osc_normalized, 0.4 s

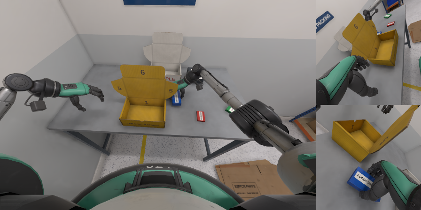R 549 -116 887, 0 0 -100, -4 100 0, 51, tips 16 7 125, 21 74 125, 4 74 125, -12 72 122, -27 72 109. L 389 306 1025, 7 -5 -100, -62 78 -8, 73, tips 15 -3 124, 21 -90 125, 4 -91 125, -13 -91 122, -27 -89 109. Base. Head 0 52. Camera 87 0 1417, 60 0 -80, 0 -100 0

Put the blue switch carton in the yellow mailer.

[0.002, 0.000, 0.238, 0.000, 0.000, 0.000, 0.25, 0.000, 0.000, 0.000, 0.000, -0.009, -0.001, 0.000, -0.008, -0.002, 0.000, 0.000, 0.000, 0.000, -0.009, 0.000, 0.000, 0.000, 0.000, 0.000, 0.000, 0.000, -0.51, 0.000, 0.000, 0.000, 0.000, 0.000, 0.000, 0.000, 0.000, 0.000, 0.000, 0.000, 0.000, 0.000, 0.000, 0.000, 0.000, 0.000, 0.000, 0.000, 0.000]
